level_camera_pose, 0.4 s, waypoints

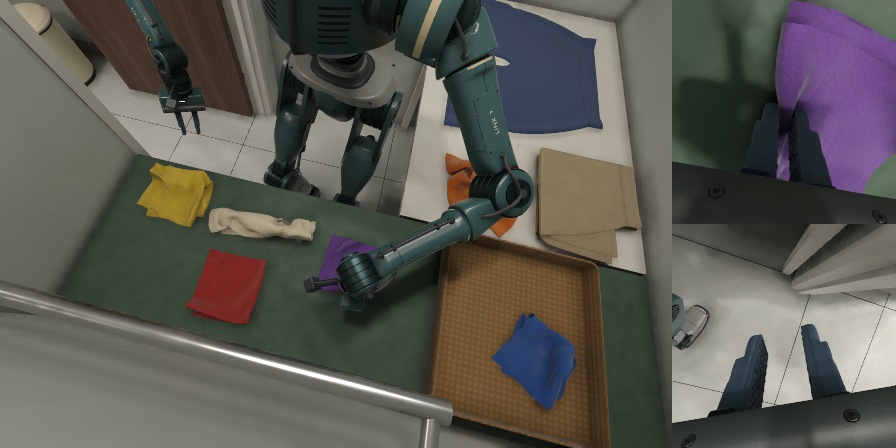R -407 794 602, -9 95 -30, -95 -17 -27, 29. L 67 723 119, 3 100 6, 11 -7 99, 10. Base. Camera 1530, 4 93 36, 100 -5 0
R398698401491595470405483473029 L517681280503600506511493599010 B500500500

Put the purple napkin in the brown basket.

L524679274501600500464501593006
